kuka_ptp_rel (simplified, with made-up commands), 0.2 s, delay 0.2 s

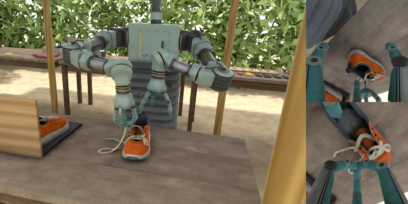R joints 81 20 -93 89 119 -100 80, 494 -53 102, -10 5 -99, 94 33 -8, 0, tips 0 -6 133, 4 4 134, -7 4 134. L joints 68 23 -80 132 117 -128 45, 339 49 127, 6 -6 -100, 26 96 -4, 142, tips 0 82 146, 71 -41 146, -71 -41 147. Torso joints 392. Base. Camera 1448 172 535, -94 -11 -32, -13 99 5

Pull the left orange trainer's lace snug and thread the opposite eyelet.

R: PTP_REL {A1 -0.12, A2 -0.06, A3 -0.02, A4 -0.03, A5 -0.16, A6 0.09, A7 0.00}
